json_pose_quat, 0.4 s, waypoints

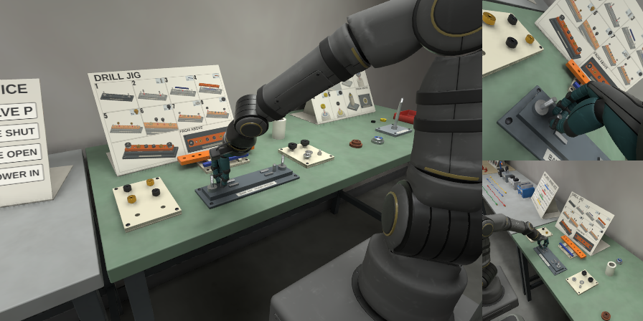R 451 126 41, 0 0 -100, 100 -1 0, 6, tips 13 30 105, 20 48 105, 5 49 105. Base. Camera -49 383 369, 76 -48 -44, -53 -85 0
{"arm": {"position": [0.451, 0.126, 0.041], "rotation": [0.001, 0.710, 0.705, -0.002], "gripper": 0.006, "thumb": [0.013, 0.030, 0.105], "index": [0.020, 0.048, 0.105], "middle": [0.005, 0.049, 0.105]}, "base": [0.000, 0.000, 0.000]}

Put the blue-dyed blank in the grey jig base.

{"arm": {"position": [0.459, 0.120, 0.079], "gripper": 0.031, "thumb": [0.013, 0.017, 0.105], "index": [0.020, 0.062, 0.105], "middle": [0.005, 0.063, 0.105]}}
